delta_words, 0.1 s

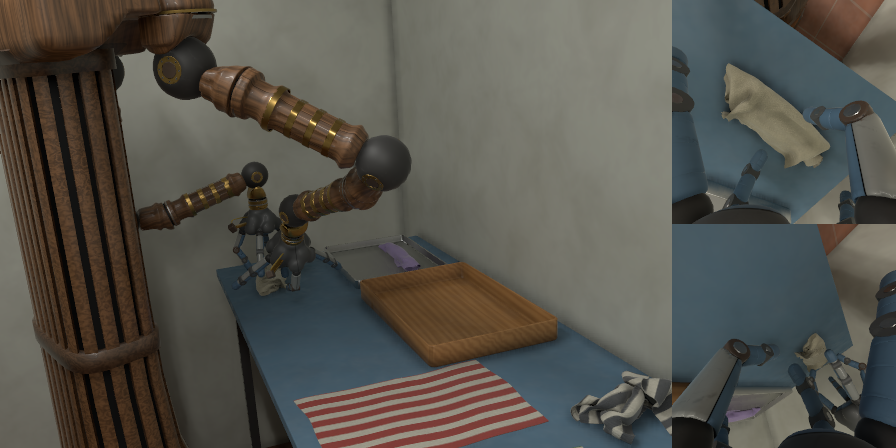R -186 635 1800, -19 82 54, -27 -57 77, 25, tips 0 -22 179, 146 0 158, 0 22 178, -146 0 157. L -278 665 2052, 0 100 0, -100 0 -4, 80, tips 0 50 179, 146 0 157, 0 -50 179, -146 0 157. Base. Camera 725, -2 26 97, 100 8 0

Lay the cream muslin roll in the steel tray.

R right 0 close 1t500500500i500500500m500500500r500500500 L left 3 down 1 near 2 tipaway 0 open 1t500500500i500500501m500500500r500500500 B500500500
